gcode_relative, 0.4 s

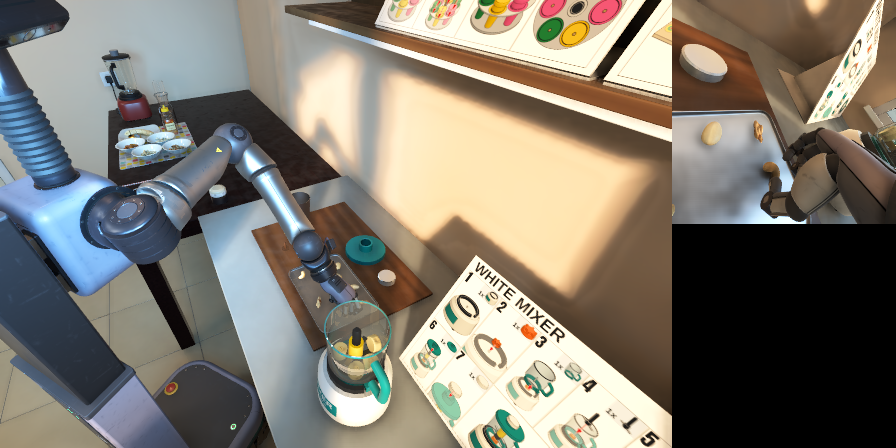R 294 -457 25, 0 0 -100, -18 -98 0, 15, tips 14 20 90, 14 59 92, 5 36 62, -8 34 55. Base. Camera -191 -677 726, 70 35 -62, 44 -90 -1

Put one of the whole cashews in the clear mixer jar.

G91 G1 X0.8 Y0.3 Z-9.4 A0.0 B0.0 C0.0 S14.8
